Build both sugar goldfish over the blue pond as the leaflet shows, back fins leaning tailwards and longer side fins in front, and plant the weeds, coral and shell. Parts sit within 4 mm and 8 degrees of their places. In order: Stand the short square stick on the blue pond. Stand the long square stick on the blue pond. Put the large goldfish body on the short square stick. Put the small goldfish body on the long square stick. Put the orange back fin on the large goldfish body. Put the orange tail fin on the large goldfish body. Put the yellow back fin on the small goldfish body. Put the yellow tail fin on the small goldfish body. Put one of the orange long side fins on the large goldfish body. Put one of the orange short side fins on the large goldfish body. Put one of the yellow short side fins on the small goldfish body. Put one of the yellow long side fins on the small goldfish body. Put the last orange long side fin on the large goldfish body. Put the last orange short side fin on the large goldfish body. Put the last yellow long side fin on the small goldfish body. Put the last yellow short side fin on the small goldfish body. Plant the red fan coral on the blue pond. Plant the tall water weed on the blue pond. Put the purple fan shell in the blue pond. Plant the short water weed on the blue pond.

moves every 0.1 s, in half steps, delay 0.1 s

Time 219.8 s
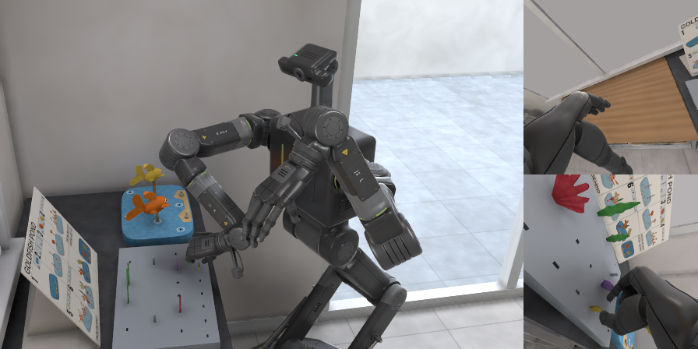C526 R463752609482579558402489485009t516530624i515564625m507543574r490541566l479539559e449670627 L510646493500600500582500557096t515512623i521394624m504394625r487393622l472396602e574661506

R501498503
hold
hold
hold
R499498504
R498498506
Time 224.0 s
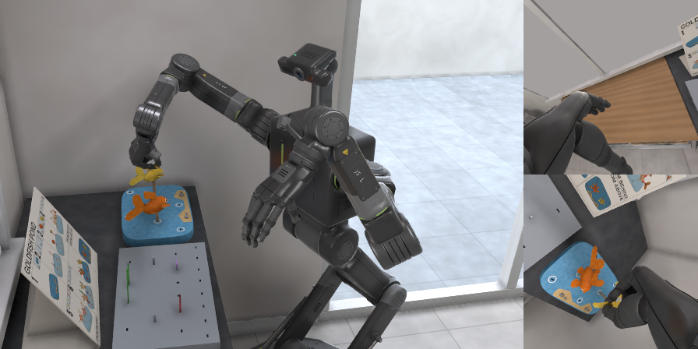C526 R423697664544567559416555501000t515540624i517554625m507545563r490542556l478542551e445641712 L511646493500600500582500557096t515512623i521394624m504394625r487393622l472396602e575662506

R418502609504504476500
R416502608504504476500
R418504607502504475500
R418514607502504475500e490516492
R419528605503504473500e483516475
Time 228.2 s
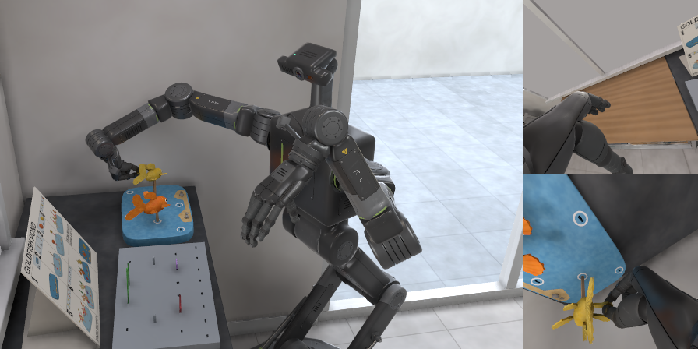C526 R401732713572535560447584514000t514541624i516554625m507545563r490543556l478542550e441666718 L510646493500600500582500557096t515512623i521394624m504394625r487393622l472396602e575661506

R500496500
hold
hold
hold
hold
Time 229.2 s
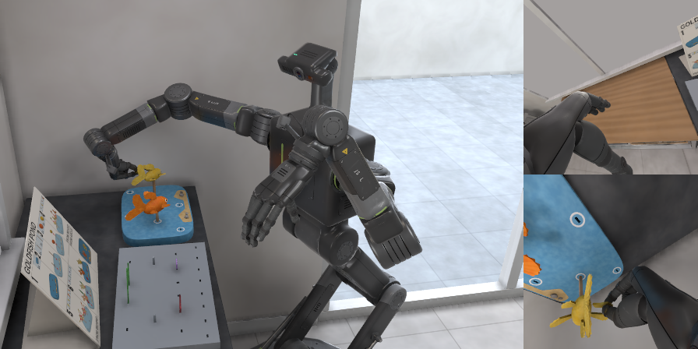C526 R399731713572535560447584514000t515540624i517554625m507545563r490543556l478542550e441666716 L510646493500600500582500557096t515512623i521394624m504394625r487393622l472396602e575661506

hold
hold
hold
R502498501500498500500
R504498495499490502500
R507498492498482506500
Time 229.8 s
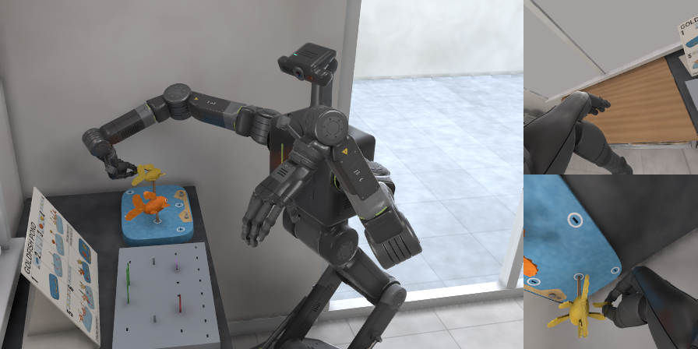C526 R398730713571535561447584514000t515540624i517554625m507545563r490543556l478542550e440666715 L510646493500600500582500557096t515512623i521394624m504394625r487393622l472396602e575661506

R509498493498484506500
R508498496
R508500501
R510502501
R512504502
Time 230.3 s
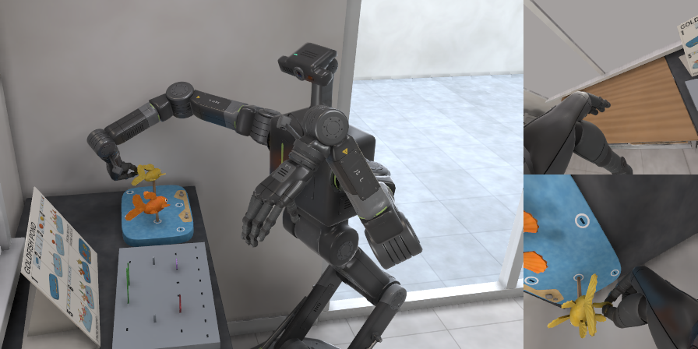C526 R400731712565537566444582509000t515540624i517554625m507545563r490543556l478542550e442665719 L510646493500600500582500557096t515512623i521394624m504394625r487393622l472396602e575661506

R513504500
R513504500
R512504502
R512502502
R512502502
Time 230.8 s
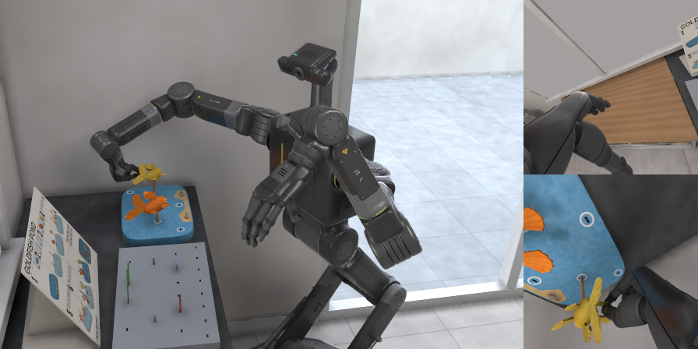C526 R402732712565537566444582509000t516540624i516554625m507545563r490543556l478542550e443666721 L510646493500600500582500557096t515512623i521394624m504394625r487393622l472396602e575661506

R513502500
R511502500
R508500501
hold
hold
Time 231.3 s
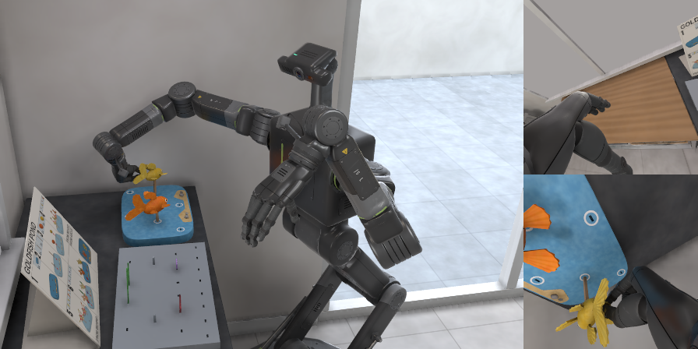C526 R404733713565537566444582509000t517540624i516554625m507545563r490543556l478542550e444666722 L510646493500600500582500557096t515512623i521394624m504394625r487393622l472396602e575661506

hold
R492492499
R480484502
R472476503497504503500
R471472505495506507500
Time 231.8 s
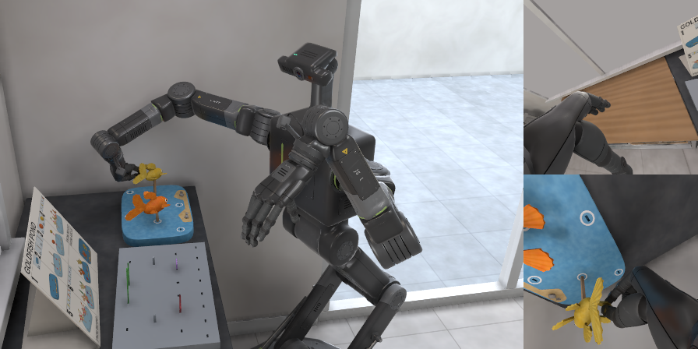C526 R401732713565537566444582509000t517540624i517554625m507545563r490543556l478542550e443666721 L510646493500600500582500557096t515512623i521394624m504394625r487393622l472396602e575661506

R483478507493508508500
R498486506494506506500
R507494505496504505500t500510496
R506496502
hold
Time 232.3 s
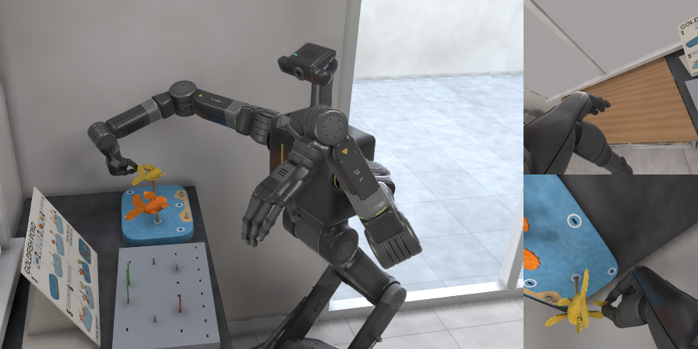C526 R399728714566543561440580508000t516540624i517554625m507545563r490543556l478542550e444665722 L510646493500600500582500557096t515512623i521394624m504394625r487393622l472396602e575661506

hold
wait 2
R503498499
R501502496500496494500
R503506492500492487500
R501508490502490482500
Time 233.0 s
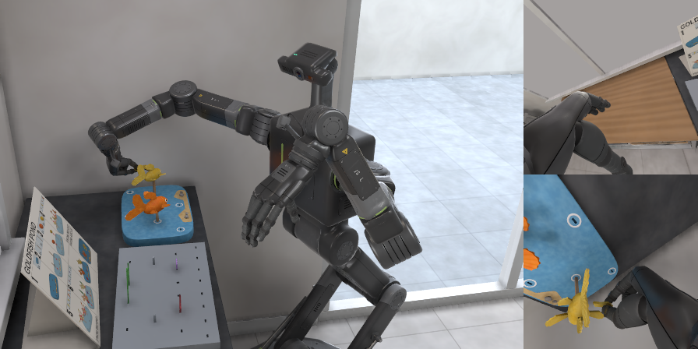C526 R399729714566543562441580508000t515540624i517554625m507545563r490543556l478542550e444665722 L510646493500600500582500557096t515512623i521394624m504394625r487393622l472396602e575661506

R502508488501490484500
R503506492502494488500
R505502498
R510500501
R512502502
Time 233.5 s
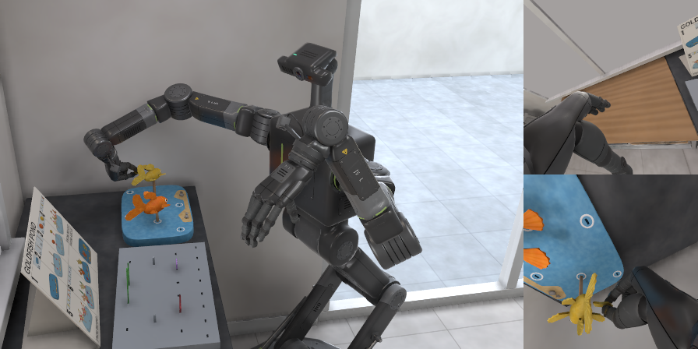C526 R399730712567534566450586506000t515540624i517554625m507545563r490543556l478542550e441666717 L510646493500600500582500557096t515512623i521394624m504394625r487393622l472396602e575661506

R512502502
R510502501
R511502500
R513504500
R514504503
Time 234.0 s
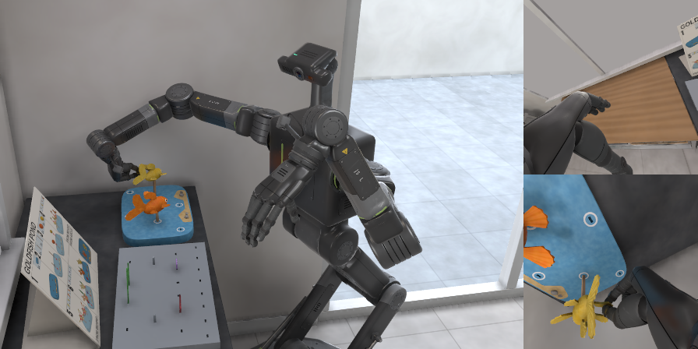C526 R401731712567534566450586506000t515540624i516554625m507545563r490543556l478542550e442666719 L510646493500600500582500557096t515512623i521394624m504394625r487393622l472396602e575661506

R514504503
R502496501
hold
hold
hold
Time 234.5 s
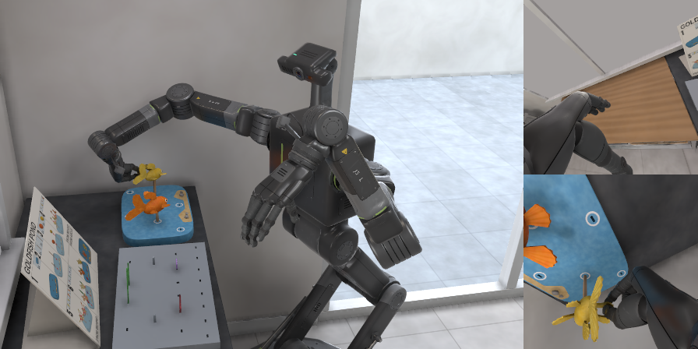C526 R402732712567534566450586506000t514540624i517554625m507545563r490543556l478542550e442667719 L510646493500600500582500557096t515512623i521394624m504394625r487393622l472396602e575661506

hold
hold
hold
R501496503494508504500
R500492506489518509500t503509497i502488495
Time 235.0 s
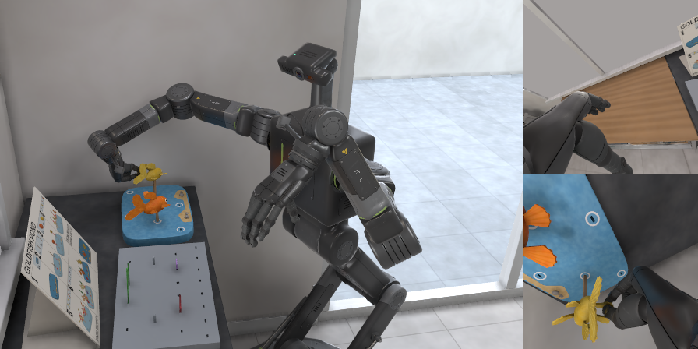C526 R402732712567534566450586506000t514540624i517554625m507545563r490543556l478542550e442667719 L510646493500600500582500557096t515512623i521394624m504394625r487393622l472396602e575661506

R501490509484526509500
R503490510484526509500
R506496506
R508500503495508502500
R511502500
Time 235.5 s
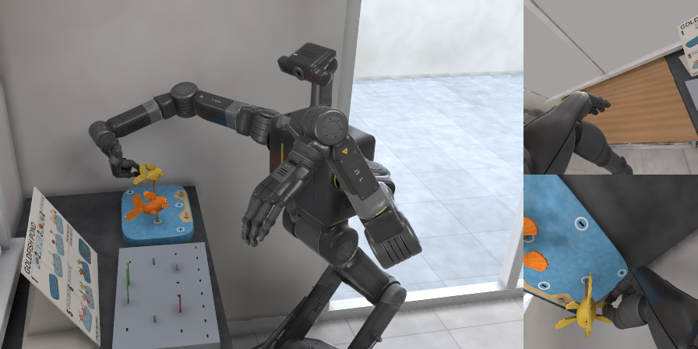C526 R402731714574545550445583506000t515540624i517553625m507545563r490543556l478542550e445667724 L510646493500600500582500557096t515512623i521394624m504394625r487393622l472396602e575661506

R511502500500500500500
R511502500
R511502500
hold
hold
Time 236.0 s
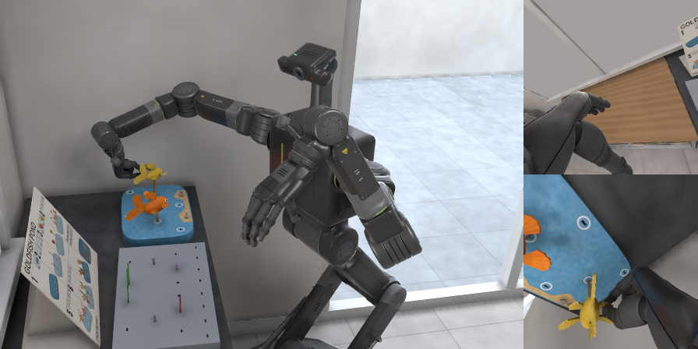C526 R404732714574545550445583506000t515540624i517553625m507545563r490543556l478542550e446667726 L510646493500600500582500557096t515512623i521394624m504394625r487393622l472396602e575661506

R503498499
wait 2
R501498504500510500500
R501498509499518502500
R500496511497524501500
R500496511497524501500
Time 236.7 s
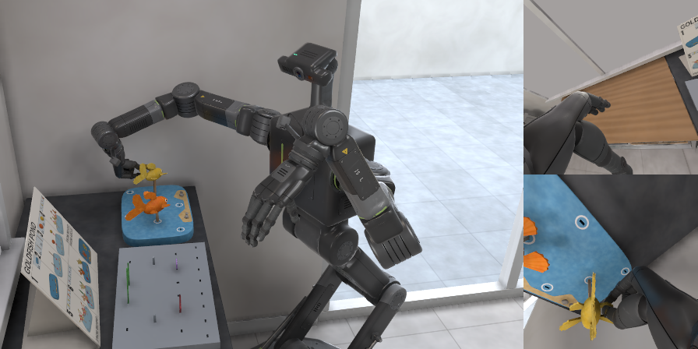C526 R404733714577546544445583509000t515540624i517553625m507545563r490543556l478542550e446668726 L510646493500600500582500557096t515512623i521394624m504394625r487393622l472396602e575661506

Rt503510497i501490496
R501498504500508500500
hold
hold
hold
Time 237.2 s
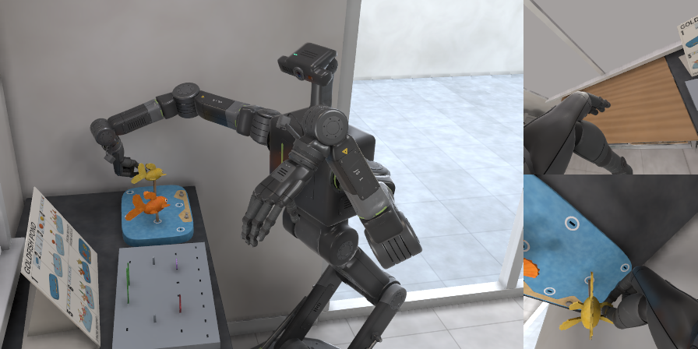C526 R404732715581546536447583514000t515540624i516553625m507545563r490543556l478542550e446668726 L510646493500600500582500557096t515512623i521394624m504394625r487393622l472396602e575661506

hold
hold
R501498498
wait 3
R504498499t502505498i501495498
Rt501500500i500499500
R504498499t500499500i500501500
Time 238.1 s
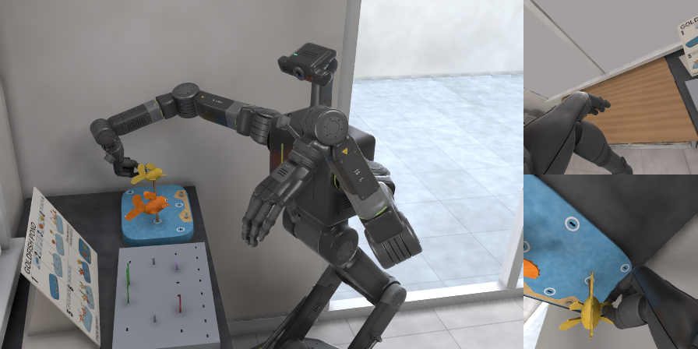C526 R404733715581546536446583514000t515539624i516554625m507545563r490543556l478542550e446668726 L510646493500600500582500557096t515512623i521394624m504394625r487393622l472396602e575661506

Rt500498500i500501500
Rt500498500i500502500
Rt500497500i499503500
Rt500493500i499507500m500499504r500499504l500499503
R500496500i499507500r500499503
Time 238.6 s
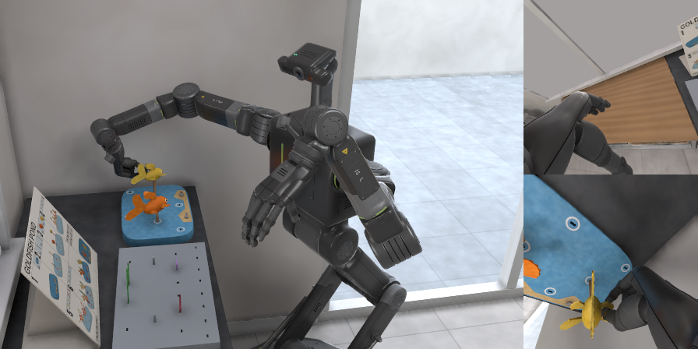C526 R404733715581546536446583514002t515534624i516558625m507544564r490542557l478542551e446668726 L510646493500600500582500557096t515512623i521394624m504394625r487393622l472396602e575661506

R486490497m500499508r500498506l501498506
R470480494r500499504l501499503
R456466491i500501500m499501504r500500504l501498503
R453450488m499500502r500500502l501499503
R472424482m500500502r500500502e485472469 Le499500502
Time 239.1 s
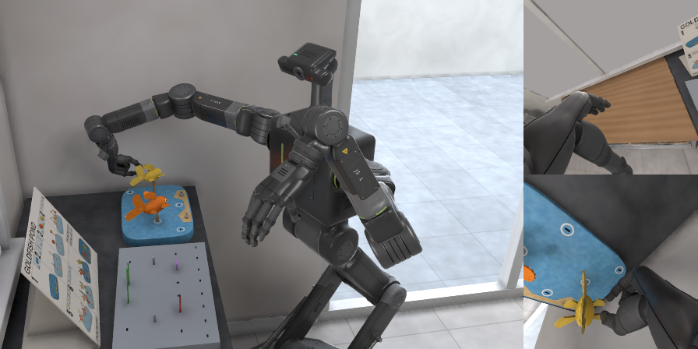C526 R397727714581546536447583514009t515530624i515564625m506544572r490541563l479539557e442667719 L510646493500600500582500557096t515512623i521394624m504394625r487393622l472396602e575661506

R499402472m500500502r500500502
R530396455m500500502l500500501
R550410437r500499501e519464519
R564436419r500499501e516462514
R571460406e513464506
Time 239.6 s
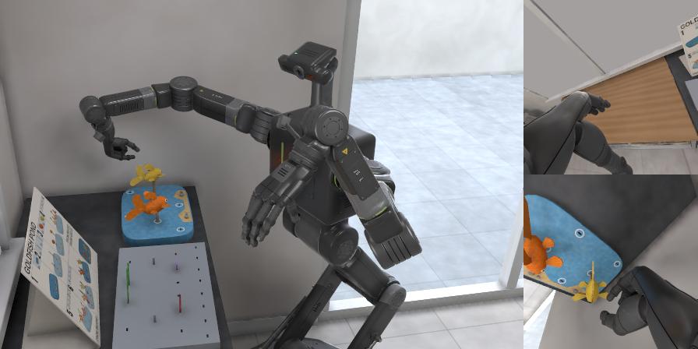C526 R403707702580547537446583513008t515530624i515564625m506543574r490540566l479539559e444658720 L511646493500600500582500557096t515512623i521394624m504394625r487393622l472396602e574662506

R575482399e503474497
R575496399e499482491
R574506403
R569512412
R554516430
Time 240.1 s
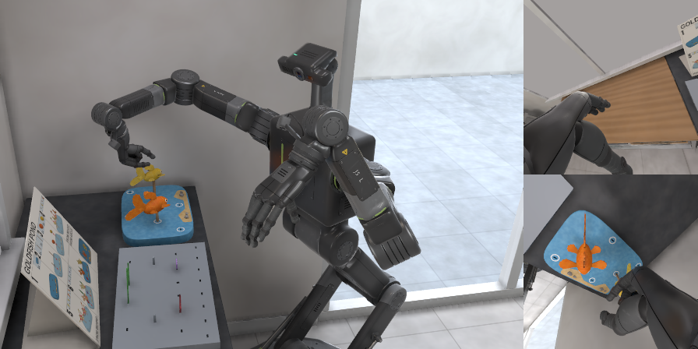C526 R420706679580546537446583514008t515530624i515564625m506543574r490540566l479539559e444654719 L510646493500600500582500557096t515512623i521394624m504394625r487393622l472396602e574662506

R539516450
R519510475
hold
R502500501
R502500501
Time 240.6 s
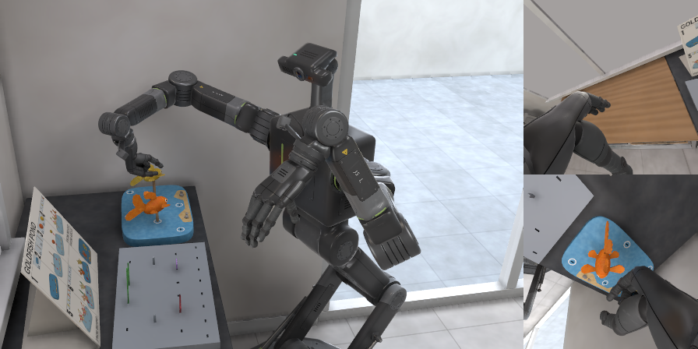C526 R425708673581546537446583514008t515530624i515564625m506543574r490540566l479539559e442654716 L510646493500600500582500557096t515512623i521394624m504394625r487393622l472396602e574662506

hold
hold
hold
B496507500
B490519500
B483534501
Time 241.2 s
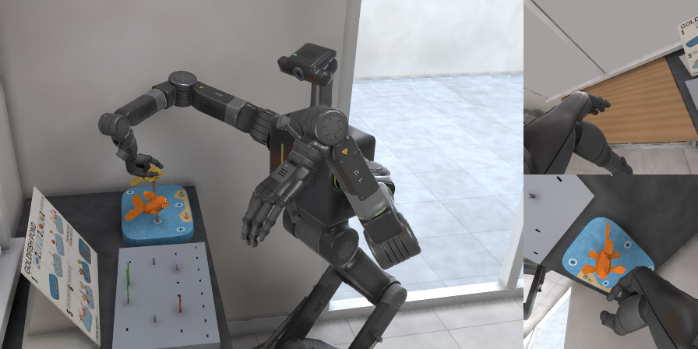C526 R426709672581546536447584514008t515530624i515564625m506543574r490540566l479539559e446654715 L511646493501600500582499557096t515512623i521394624m504394625r487393622l472396602e577662504

B477545501
B472552501
B471555501
B472554501
B475548501
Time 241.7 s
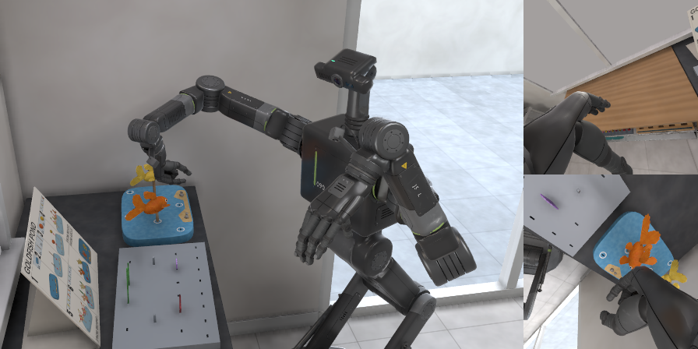C526 R452708659581546537446583514008t515530624i515564625m506543574r490540566l479539559e465654705 L538646479500600500582500558096t515512623i521394624m504394625r487393622l472396602e598662494

B480538500
B486526501
hold
hold
hold
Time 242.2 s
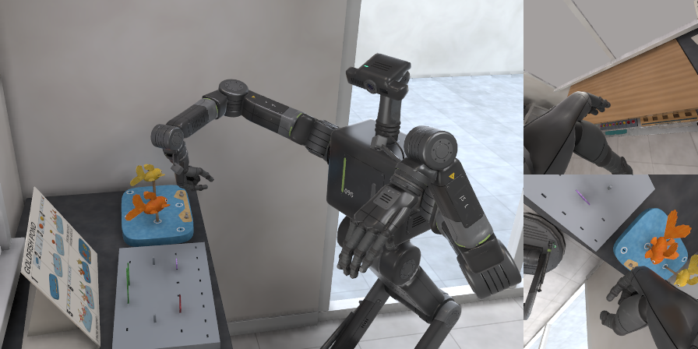C526 R466708651580546537446583513008t515530624i515564625m506543574r490540566l479539559e482655695 L553646472499600500582500558096t515512623i521394624m504394625r487393622l472396602e615662485

hold
hold
hold
hold
hold
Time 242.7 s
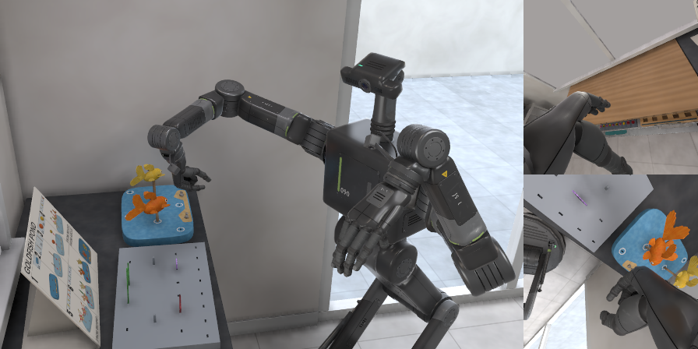C526 R465708651581546537446583514008t515530624i515564625m506543574r490540566l479539559e482654695 L552646472500600500582500558096t515512623i521394624m504394625r487393622l472396602e615662486

hold
hold
R499494491499498504500
R500490475499498508500
R499500442500494519500
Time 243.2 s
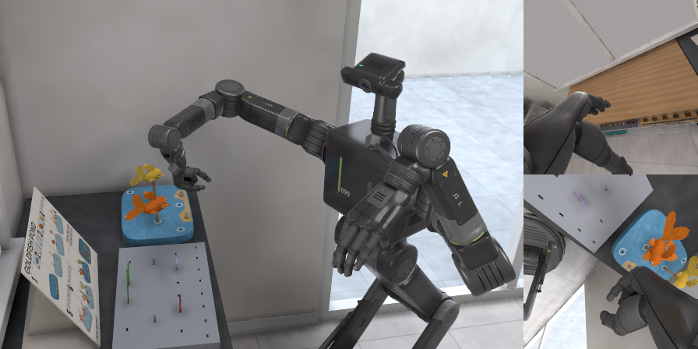C526 R464708651580547537445583513008t515530624i515564625m506543574r490540566l479539559e482654695 L551646472500600500582500558096t515512623i521394624m504394625r487393622l472396602e615662485

R497520412500492530500
R494536390502490537500
R492542383501490540500
R493542381499488540500e477482401
R495542382498488542500
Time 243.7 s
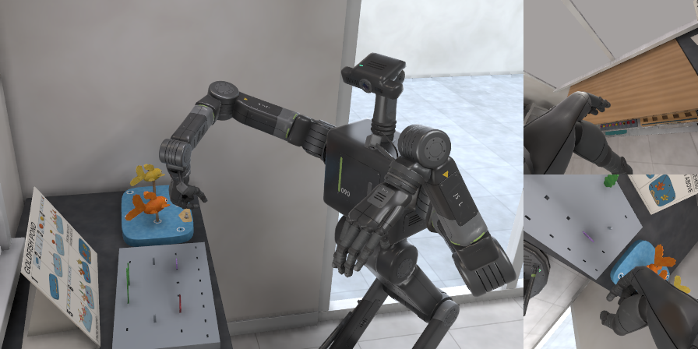C526 R462716625560567543423563508008t515530624i515564625m506543574r490540566l479539559e476650676 L551646472500600500582500558096t515512623i521394624m504394625r487393622l472396602e615662485

R495544382498488542500
R495544382498488542500
R494544384499490540500
R495544382498490542500e507508371
R494546384498490542500
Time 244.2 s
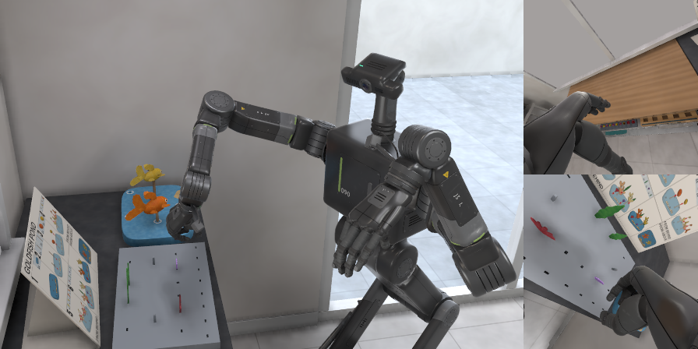C526 R459726599533581547407538500008t515530624i515564625m506543574r490540566l479539559e474650654 L551646472500600500582500558096t515512623i521394624m504394625r487393622l472396602e615662485

R494546384498488542500
R493546385501488540500
R493546385500488542500e534560385
R492546389499488540500e535580398
R494546401498490537500e540582408
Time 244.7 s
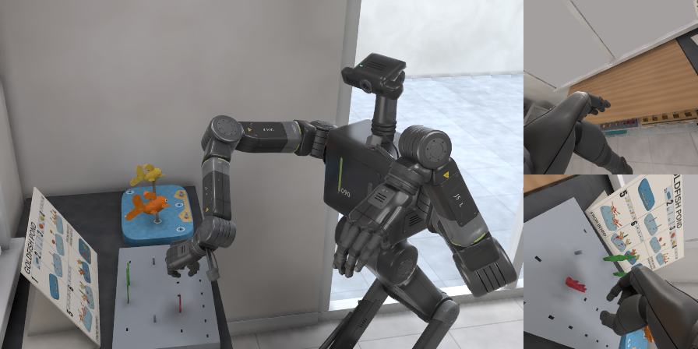C526 R456739568497587549401502490008t515530624i515564625m506543574r490540566l479539559e481661619 L552646472500600500582500558096t515512623i521394624m504394625r487393622l472396602e616661486

R495544435499492527500e534566431
R496540469e521550465
R495524496500498506500e506532489
hold
hold
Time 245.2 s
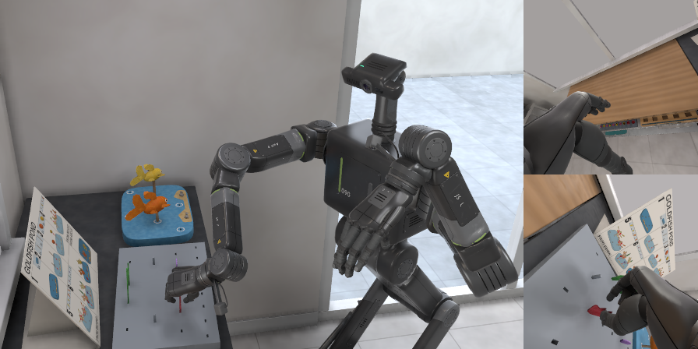C526 R455747559484586549402490486008t515530624i515564625m506543574r490540566l479539559e486672611 L551646472500600500582500558096t515512623i521394624m504394625r487393622l472396602e615661486

hold
hold
hold
hold
R498498506
hold
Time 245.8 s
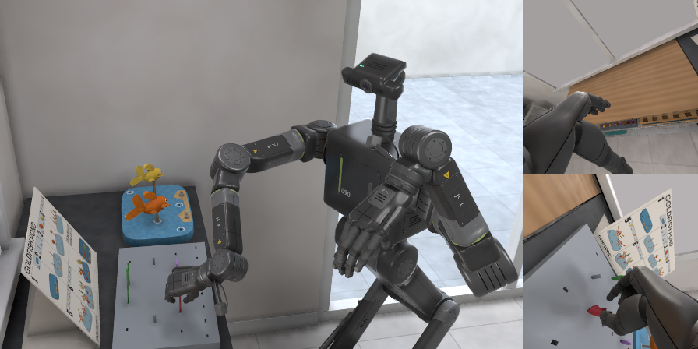C526 R455747559484586549402489486008t515530624i515564625m506543574r490540566l479539559e486672611 L552647472500600500582500558096t515512623i521394624m504394625r487393622l472396602e615661486

hold
hold
R504512506501502504500t500502500i500497500
R506526508499504508500t500504500i500495500
R505534510499502508500t500504500
